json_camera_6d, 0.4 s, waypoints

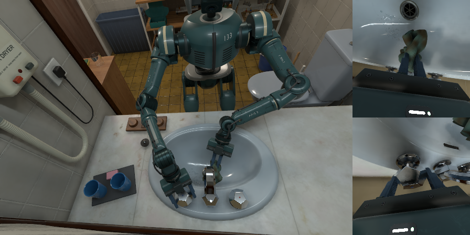R 35 330 668, 38 87 32, 89 -44 14, 70. L 181 224 776, -19 94 27, 89 28 -35, 14. Base. Camera 787, -15 -56 -81
{"right": {"position": [0.035, 0.330, 0.668], "rotation": [-0.261, -0.235, 0.936, 0.889, -0.437, 0.138], "gripper": 0.070}, "left": {"position": [0.181, 0.224, 0.776], "rotation": [0.403, -0.173, 0.899, 0.895, 0.282, -0.347], "gripper": 0.014}, "base": [0.000, 0.000, 0.000]}

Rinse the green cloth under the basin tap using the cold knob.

{"right": {"position": [0.036, 0.329, 0.667], "rotation": [-0.310, -0.209, 0.928, 0.856, -0.485, 0.177], "gripper": 0.061}, "left": {"position": [0.181, 0.224, 0.776], "rotation": [0.406, -0.170, 0.898, 0.892, 0.287, -0.349], "gripper": 0.007}, "base": [0.000, 0.000, 0.000]}
